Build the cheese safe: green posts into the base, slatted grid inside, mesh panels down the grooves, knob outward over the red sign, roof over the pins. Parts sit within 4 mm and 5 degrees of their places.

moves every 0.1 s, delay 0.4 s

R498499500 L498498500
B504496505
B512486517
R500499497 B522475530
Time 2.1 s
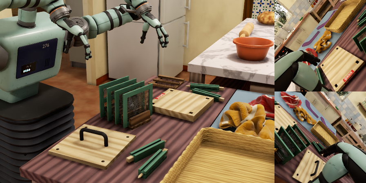C523 R453581527500600500581500442081t513490603i518589604m503590605e394534477 L517586580500600500419500558081t513510603i518411604m503410605e498568664

B529469537
B529469537
B522475530
B511487516
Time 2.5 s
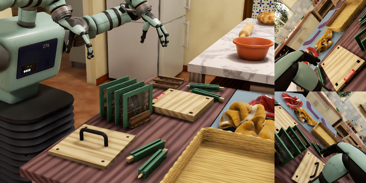C523 R456581526500600499583500445081t513490603i518589604m503590605e397534474 L517586582500600499417500555081t513510603i518411604m503410605e497568663

L496497509
hold
hold
hold
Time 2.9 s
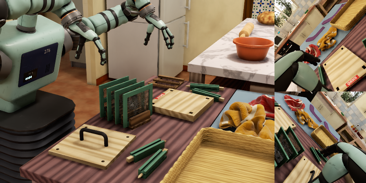C523 R466582514499600501588501453081t513490603i518589604m503590605e413534459 L521587575499600501412499547081t513510603i518411604m503410605e492568659

hold
hold
hold
hold
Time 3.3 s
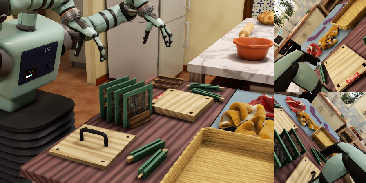C523 R465581517500600500588500453081t513490603i518589604m503590605e414534459 L520586579500600500412500547081t513510603i518411604m503410605e491568659

hold
L503501500499497500500t500499500i500501500m500501500
L508505501498493500500t500494501i500506501m500507500
L511508502498490499500t500489501i500512501m500512500
